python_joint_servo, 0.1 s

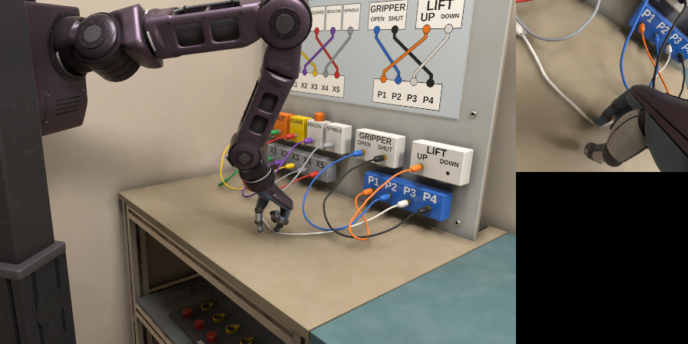R joints -28 107 -44 127 0 -45 154, 239 -419 16, -3 18 -98, 61 -78 -16, 16, tips 12 19 104, 13 58 105, 5 37 62, -9 34 55, -18 33 49. Torso joints 735. Base. Camera -653 -627 408, 93 25 -28, 26 -97 1
arm.servo_j([-0.494, 1.869, -0.766, 2.215, -0.007, -0.777, 2.683])
arm.gripper.move(0.016)
arm.move_thumb(0.012, 0.019, 0.104)
arm.move_index(0.013, 0.058, 0.105)
arm.move_middle(0.005, 0.037, 0.062)
arm.move_ring(-0.009, 0.034, 0.055)
arm.move_little(-0.018, 0.033, 0.049)
torso.move(0.735)
base.move(0.000, 0.000, 0.000)

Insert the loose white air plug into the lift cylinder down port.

arm.servo_j([-0.449, 1.883, -0.895, 2.206, -0.088, -0.756, 2.757])
arm.gripper.move(0.017)
arm.move_index(0.012, 0.061, 0.105)
arm.move_middle(0.005, 0.036, 0.062)
arm.move_little(-0.018, 0.034, 0.049)
